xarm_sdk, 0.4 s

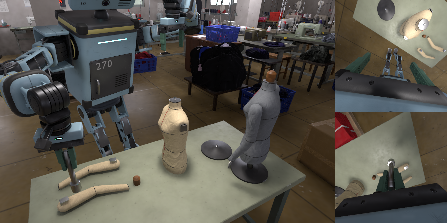R 567 -475 315, 1 1 -100, -49 -87 -1, 15. L 411 134 543, 0 0 -100, 0 -100 0, 110. Base. Camera 1093 -619 733, -61 64 -47, 73 69 0
right.set_servo_cartesian([567.1, -475.2, 315.2, -179.4, -0.1, -29.3])
right.set_gripper_position(120)
left.set_servo_cartesian([410.6, 134.2, 542.7, -180.0, -0.3, 0.1])
left.set_gripper_position(850)
base.move(0.0, 0.0, 0.0)

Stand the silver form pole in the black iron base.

right.set_servo_cartesian([567.5, -474.3, 317.0, -179.4, -0.1, -29.3])
right.set_gripper_position(0)
left.set_servo_cartesian([410.9, 135.4, 542.9, -180.1, -0.3, 0.1])
base.move(36.2, 60.2, 1.7)
